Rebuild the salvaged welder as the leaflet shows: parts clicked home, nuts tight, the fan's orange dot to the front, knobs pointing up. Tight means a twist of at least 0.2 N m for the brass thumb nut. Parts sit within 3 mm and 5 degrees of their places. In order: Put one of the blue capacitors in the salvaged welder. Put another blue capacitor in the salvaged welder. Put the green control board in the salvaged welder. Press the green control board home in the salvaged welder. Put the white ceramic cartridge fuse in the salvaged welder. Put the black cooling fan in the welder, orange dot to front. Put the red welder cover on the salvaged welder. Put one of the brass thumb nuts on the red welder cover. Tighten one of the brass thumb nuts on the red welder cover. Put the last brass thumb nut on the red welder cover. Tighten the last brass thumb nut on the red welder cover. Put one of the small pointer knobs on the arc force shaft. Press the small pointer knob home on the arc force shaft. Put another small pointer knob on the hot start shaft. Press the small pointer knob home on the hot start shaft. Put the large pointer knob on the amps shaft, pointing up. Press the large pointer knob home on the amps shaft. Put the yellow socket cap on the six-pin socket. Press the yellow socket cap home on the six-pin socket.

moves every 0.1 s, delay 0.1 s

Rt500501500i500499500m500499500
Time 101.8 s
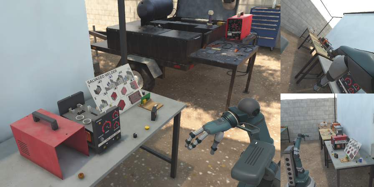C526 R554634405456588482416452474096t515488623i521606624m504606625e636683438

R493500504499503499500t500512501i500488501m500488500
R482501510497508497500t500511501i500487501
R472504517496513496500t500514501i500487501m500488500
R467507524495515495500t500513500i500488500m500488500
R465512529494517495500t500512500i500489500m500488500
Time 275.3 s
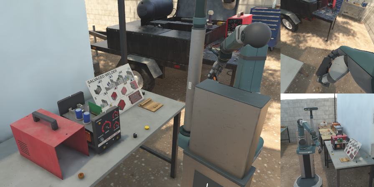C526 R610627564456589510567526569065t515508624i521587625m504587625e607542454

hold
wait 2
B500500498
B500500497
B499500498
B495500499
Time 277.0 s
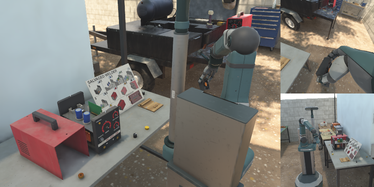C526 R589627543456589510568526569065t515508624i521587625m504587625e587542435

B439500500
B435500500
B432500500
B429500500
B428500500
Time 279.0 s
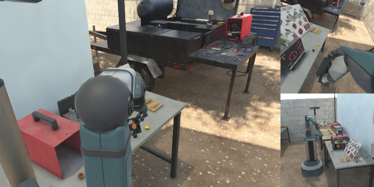C526 R486627441456589510568525569065t515508624i521587625m504587625e484542333

B458500500
B463500499
B468500499
B474500500
B480500500
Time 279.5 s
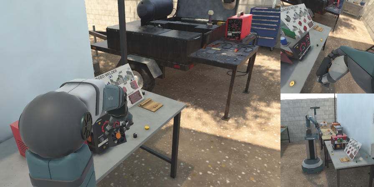C526 R472627426456589510568525569065t515508624i521587625m504587625e469542317

B486500500
B492500500
B498500501
B500500507
B500500516
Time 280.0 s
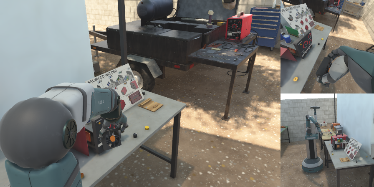C526 R468627423456589510568525569065t515508624i521587625m504587625e464542313

B500500527
R499499500 B500500537
R500500501 B500500546
R499500500 B500500554
B500500562
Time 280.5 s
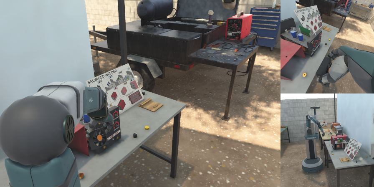C526 R452627424455589505558525577065t515508624i521587625m504587625e463542314

R500500500500499500500 B500500568
B500500573
B500500578
R499499499 B500500581
B500500582
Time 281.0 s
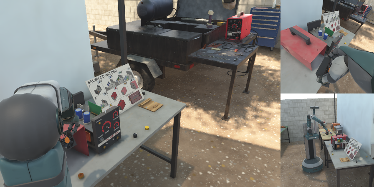C526 R422627420456589494538525589065t515508624i521587625m504587625e458542316

B500500582
B500500581
B500500580
B500500577
B500500572
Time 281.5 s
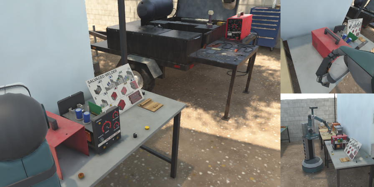C526 R384627403460589480507525596065t515508624i521587625m504587625e452542317

B500500565
R501500501 B500500558
B500500552
B500500543
B500500534
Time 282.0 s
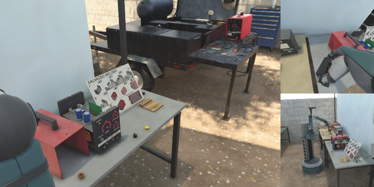C526 R362627386466589471486525596065t515508624i521587625m504587625e448542316

B500500524
B500500514
R501500501500501500500
hold
R501499500500500500500
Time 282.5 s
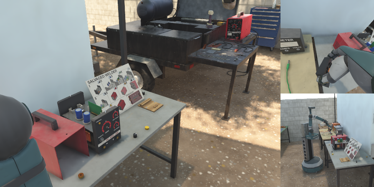C526 R357627380467589469480525595065t515508624i521587625m504587625e446542316

hold
hold
R500500500
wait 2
R501493516501504502500
R502487534502508504500
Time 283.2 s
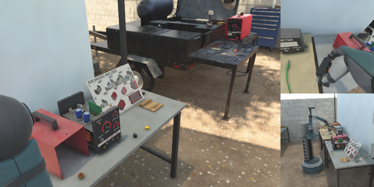C526 R358627381467589470481525595065t515508624i521587625m504587625e447542316

R502482547502511505500
R502480554503512506500
R503478558503513506500
R504478559503512506500
R503478559504511506500
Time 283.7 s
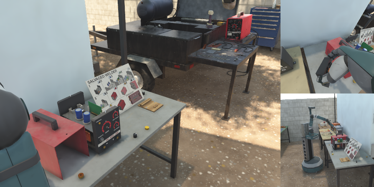C526 R357616407453587482499520598065t515508624i521587625m504587625e442543322

R503478558505511507500
R504478559505511507500
R505479559504510506500
R506483559504510506500t500523498i501485500m500492500
R509489558505510506500
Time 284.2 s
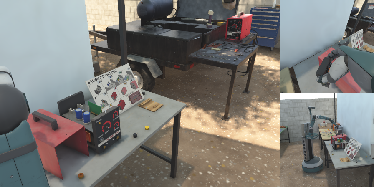C526 R358605438442582497516514598065t515508624i521587625m504587625e435547335

R515497558505510506500
R521506557505511506500
R525515554505511506500
R529521551505510506500t502522498i499486499
R531524549505510505500
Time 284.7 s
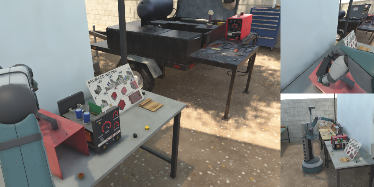C526 R366607468435575515532509594065t514508624i522587626m504588626e431554351

R531526549504510505500
R531526550505509505500
R532526550505509504500t503523498
R532526549505509504500
R531526549505509505500
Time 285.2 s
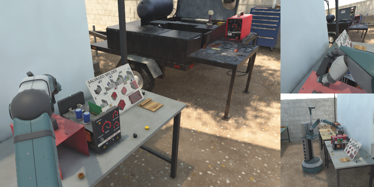C526 R382620494433568531547506588065t515508624i521587626m504587626e432565367

R531526549505508505500
R530526548505508504500
R528525544505507504500
R525523539505506503500
R520521530504504503500
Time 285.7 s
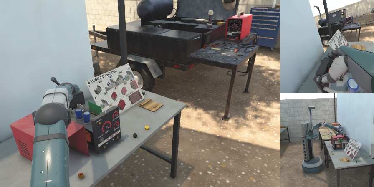C526 R396633519433559545558503581065t516507625i521587626m504587626e434585384

R515519522503503502500
R510516513502502501500
R505514507501501501500
R502508503
hold
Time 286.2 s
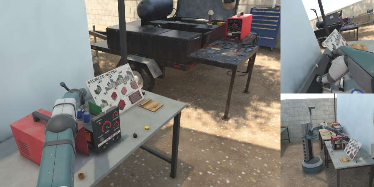C526 R401642528434556550561502579065t516507625i521587626m504587626e436599392

R501500500
hold
hold
R501501500500500499500
R501504500499500499500
R501505500499500499500
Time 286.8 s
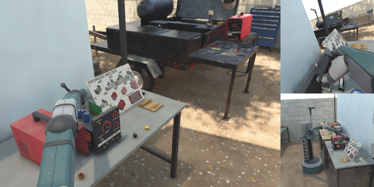C526 R402643528434557550561502579065t516507625i521587626m504587626e436600392

R500506500
R500505500
R500506499
R500508500
R500510500
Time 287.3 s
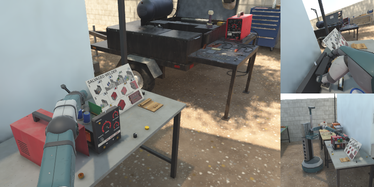C526 R402645528434557549561501579065t516507625i522586626m504587626e436601392

R500511500
R500500501499500500500
hold
hold
hold
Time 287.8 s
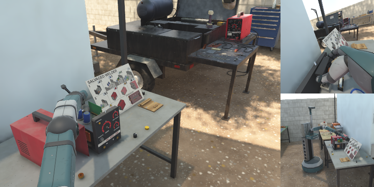C526 R402645528434557549561501579065t517507625i522586625m504587626e436602392

hold
hold
R500495499
R500491499t500523497
R500492500
R500497500
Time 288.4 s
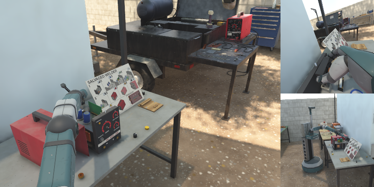C526 R402643528434557549561502579065t516507624i522586625m504587626e436601392

hold
hold
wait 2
R500501500500500501500
R500503500500501502500
R500505499501501503500
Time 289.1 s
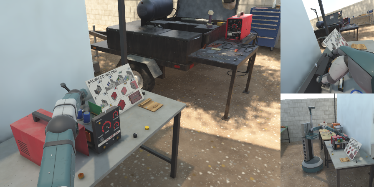C526 R402643528434557549561502579065t516507624i522586625m504587626e436600392

R500506499
R500506500
R500505500
R500506500
R500499500
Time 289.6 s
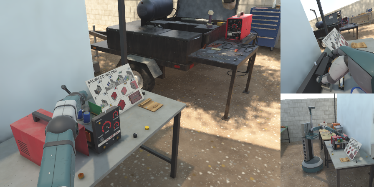C526 R402645528433555551562502579065t516507624i522586625m504587626e436601392

hold
hold
R500500500
hold
hold
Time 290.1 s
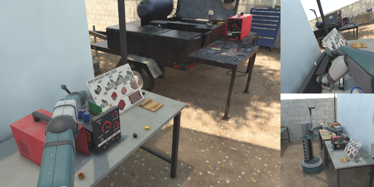C526 R402645528433555551562503579065t515507624i522586625m504587626e436601392

R500501500
R500502500
R500503500
hold
R500503500499500500500
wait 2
R500502500
